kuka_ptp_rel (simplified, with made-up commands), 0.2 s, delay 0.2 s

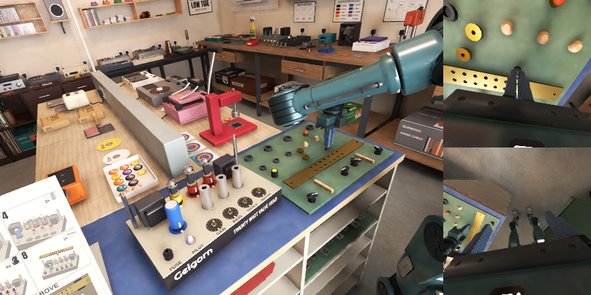R joints 102 12 -85 79 -80 99 -112, 481 -10 324, 0 0 -100, 0 -100 0, 110. L joints 22 66 -40 111 63 -84 81, 368 350 43, 0 0 -100, 72 -69 0, 5. Torso joints 501. Base. Camera -475 520 542, 82 24 -52, 21 -97 -12

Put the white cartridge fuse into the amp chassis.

L: PTP_REL {A1 0.16, A2 5.05, A3 2.82, A4 3.73, A5 4.81, A6 -1.19, A7 0.12}
L: GRIP(0.2)
